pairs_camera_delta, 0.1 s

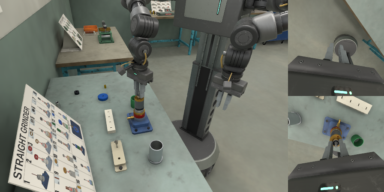R -20 -10 801, -2 83 55, -73 -39 56, 21. L 313 37 723, -2 83 55, -72 -40 57, 17. Base. Camera 607, 2 -83 -55

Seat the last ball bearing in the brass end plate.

R: position x=+0 y=+4 z=+3 rotation rx=-0.1 ry=+0.0 rz=+0.0 grip=-4 | L: position x=+0 y=+0 z=+0 | base forward=+0 left=+0 turn_left=+0.0
